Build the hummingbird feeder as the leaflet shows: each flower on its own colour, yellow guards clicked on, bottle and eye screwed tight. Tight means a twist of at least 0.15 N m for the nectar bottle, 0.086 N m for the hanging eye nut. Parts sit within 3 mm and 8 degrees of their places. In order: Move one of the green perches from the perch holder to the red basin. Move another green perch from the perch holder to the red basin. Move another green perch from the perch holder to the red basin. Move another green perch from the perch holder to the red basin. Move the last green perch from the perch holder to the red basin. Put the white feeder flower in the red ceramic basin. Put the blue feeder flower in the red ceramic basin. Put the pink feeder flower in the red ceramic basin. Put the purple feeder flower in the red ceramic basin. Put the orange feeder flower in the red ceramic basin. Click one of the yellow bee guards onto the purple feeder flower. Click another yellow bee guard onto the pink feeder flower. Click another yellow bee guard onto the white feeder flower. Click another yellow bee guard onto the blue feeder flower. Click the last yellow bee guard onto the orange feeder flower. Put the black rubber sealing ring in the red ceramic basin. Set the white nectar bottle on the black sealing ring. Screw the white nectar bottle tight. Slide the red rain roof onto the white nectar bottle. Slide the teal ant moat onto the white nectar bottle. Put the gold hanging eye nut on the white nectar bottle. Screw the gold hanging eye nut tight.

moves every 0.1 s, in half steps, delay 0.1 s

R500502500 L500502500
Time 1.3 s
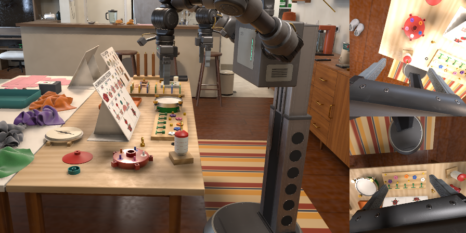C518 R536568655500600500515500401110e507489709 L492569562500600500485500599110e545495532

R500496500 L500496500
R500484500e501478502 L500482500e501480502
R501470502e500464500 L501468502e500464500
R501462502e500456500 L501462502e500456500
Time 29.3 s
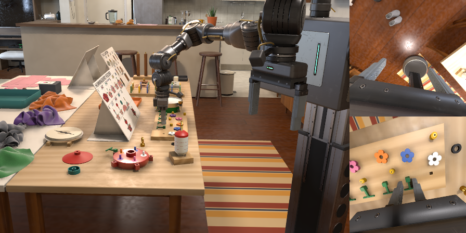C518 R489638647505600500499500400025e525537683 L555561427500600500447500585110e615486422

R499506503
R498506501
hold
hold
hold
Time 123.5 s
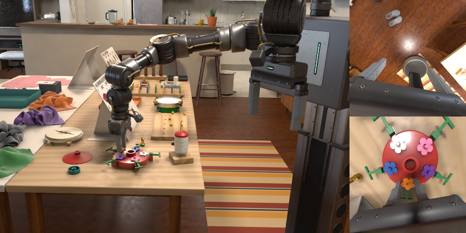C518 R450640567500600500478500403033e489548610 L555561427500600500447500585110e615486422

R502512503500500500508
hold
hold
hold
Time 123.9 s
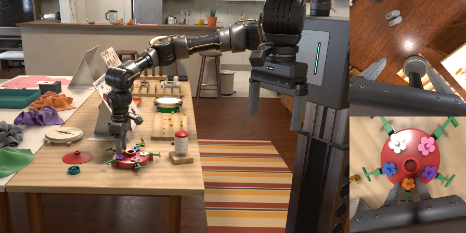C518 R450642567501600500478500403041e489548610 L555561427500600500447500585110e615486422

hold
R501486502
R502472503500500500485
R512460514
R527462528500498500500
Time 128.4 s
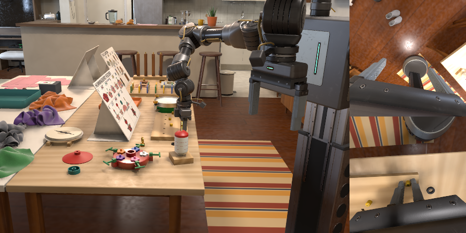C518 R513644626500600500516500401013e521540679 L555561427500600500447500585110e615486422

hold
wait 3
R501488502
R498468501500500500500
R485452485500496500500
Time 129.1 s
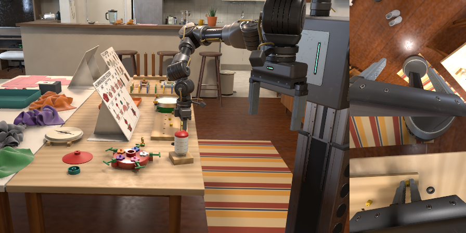C518 R513643626500600500516500401013e521540679 L555561427500600500447500585110e615486422

R470448467500490500500
R447458438500480500500e428502428
R428474417500472500500e408502405
R414488404500468500500
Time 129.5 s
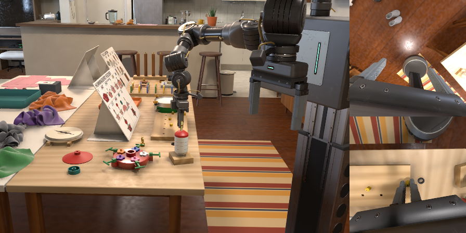C518 R507633619500600500523500403013e517538676 L555561427500600500447500585110e615486422

R412498400500470500500
R413502398500470500500
R415502398500468500500
R415502398500468500500
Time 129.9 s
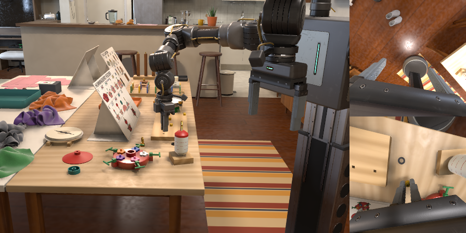C518 R487631596500600500546500411013e499540651 L555561427500600500447500585110e615486422

R413504398500468500500e445496361
R411504399498468501500e452496353
R412502400499468503500e463494353
R418504404499470503500e469486343
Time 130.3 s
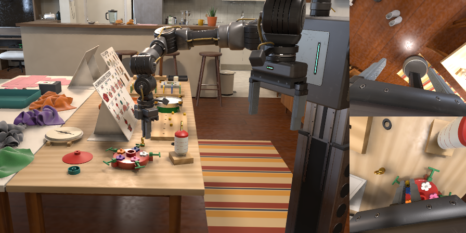C518 R469631574501600500565499424013e490540627 L555561427500600500447500585110e615486422

R421504409499472503500e482482341
R430506420499478503500e493492348
R444512437499488503500
R467522466
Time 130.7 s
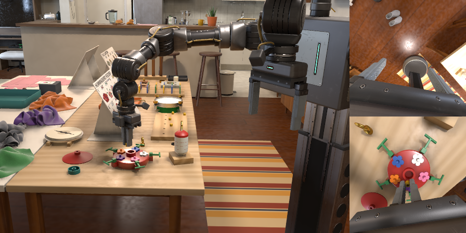C518 R454632556501600500577500437013e488539602 L555561427500600500447500585110e615486422

R485526490500498500500
R497522504
R500512504
hold
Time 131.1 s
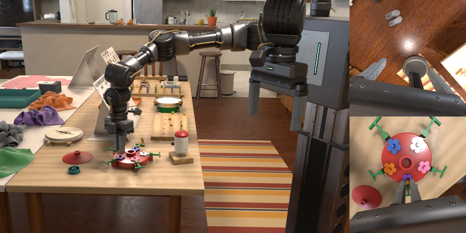C518 R451636553501600500578500438013e489542597 L555561427500600500447500585110e615486422

R502504503
hold
hold
hold
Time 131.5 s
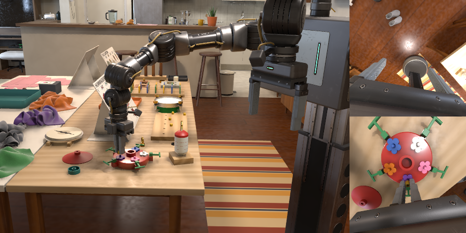C518 R451636552501600500578500438013e489542596 L555561427500600500447500585110e615486422

hold
hold
R504500503
hold
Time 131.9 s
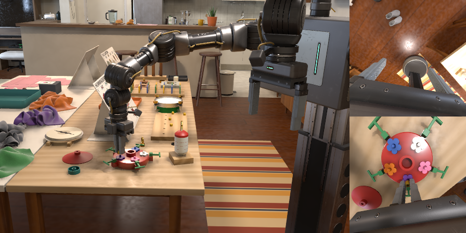C518 R451636553501600500578500438013e489542597 L555561427500600500447500585110e615486422

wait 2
R503504505
R505508504
R504510503
R501510502
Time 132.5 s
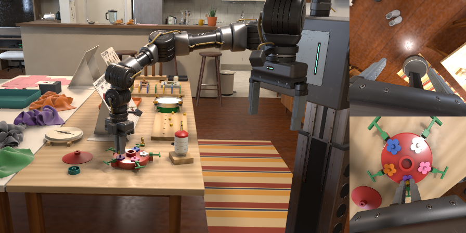C518 R451637553501600500578500438013e489543597 L555561427500600500447500585110e615486422

R502510503
R502512503
R502508503498500501500
hold
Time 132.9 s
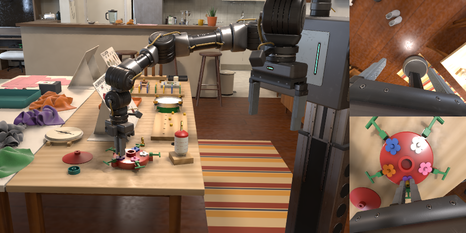C518 R451639553501600500578500438013e489544596 L555561427500600500447500585110e615486422

hold
R504506503
R504510503
R504512503
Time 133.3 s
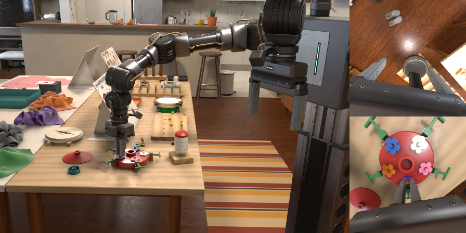C518 R451639553500600500578500438013e489544597 L555561427500600500447500585110e615486422

R504510503
hold
R504508503
R504504503
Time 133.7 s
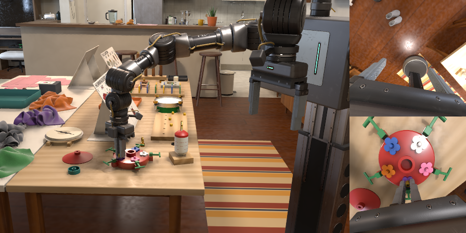C518 R451640553500600500578500437013e489544597 L555561427500600500447500585110e615486422

R504500503
R504498503
R504496503
hold
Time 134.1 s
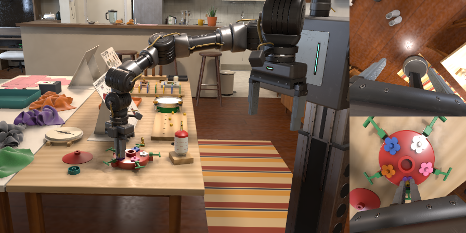C518 R451640553500600500578500438013e489544597 L555561427500600500447500585110e615486422

hold
R502496503
hold
hold
hold
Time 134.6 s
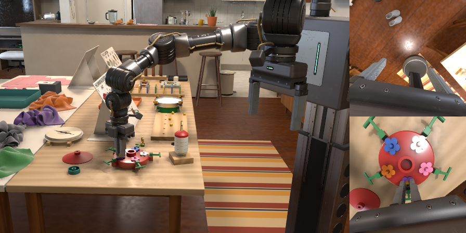C518 R451639553500600500578499438013e489544597 L555561427500600500447500585110e615486422

R502502503
R502504503501500502514
R502504503500500500509
R504502503500500500500
hold
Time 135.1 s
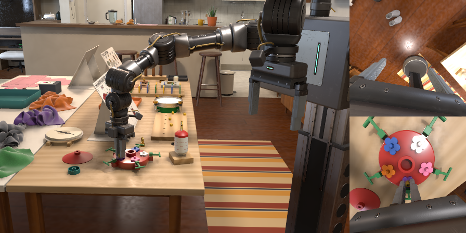C518 R451640553500600500578500438022e489544596 L555561427500600500447500585110e615486422

R502500503
R502486503
R503472510500500500503
R511468533500498500500
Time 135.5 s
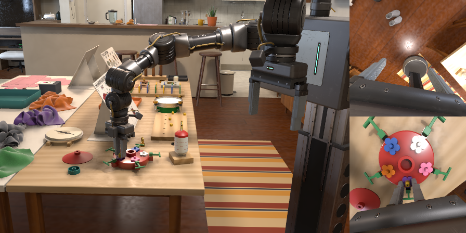C518 R451638552500600500578500438022e489543598 L555561427500600500447500585110e615486422

R522474563
R535486595500496500500e496476583
R540492613500492500500e502480598
R544498624499490498500e511484606
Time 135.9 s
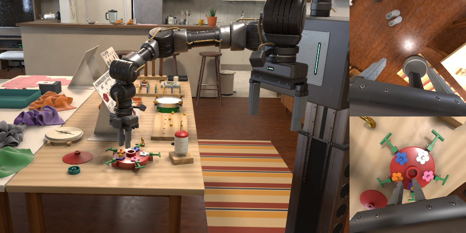C518 R456633566500600500580501439025e488538618 L555561427500600500447500585110e615486422

R545502626499490498500e520488606
R544502627500492500500e527486602
R545504626500492500500
R544502624499490498500
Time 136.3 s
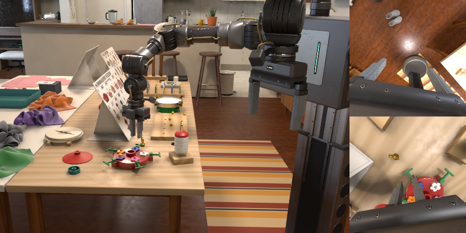C518 R464632588499600500583501444025e493537638 L555561427500600500447500585110e615486422

R545504626499490498500
R545504626500490500500
R544504624500492500500
R544502624500492500500
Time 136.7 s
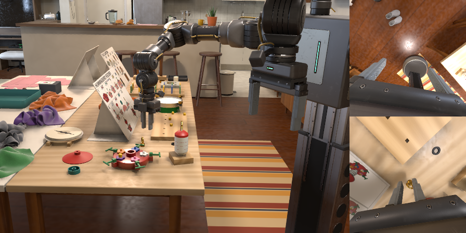C518 R475633616499600500587500451025e508535666 L555561427500600500447500585110e615486422

R544502624499490498500
R545504626501490497500
R544504624502492499500
R544504627500492500500e577500560
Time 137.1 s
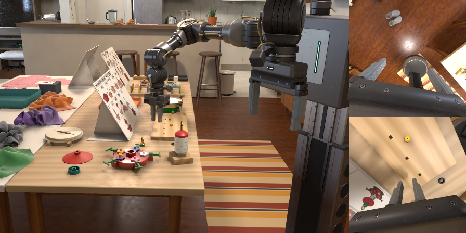C518 R484632641500600500590500457025e524534683 L555561427500600500447500585110e615486422

R544504624500490500500e580502553
R542506621500492500500e575504543
R540510613500492500500e568500535
R533516596e553500525
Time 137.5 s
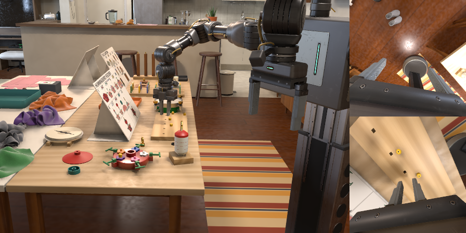C518 R493633666500600500593500462025e542534693 L555561427500600500447500585110e615486422

R527522577
R517528546
R506532519
R498524505
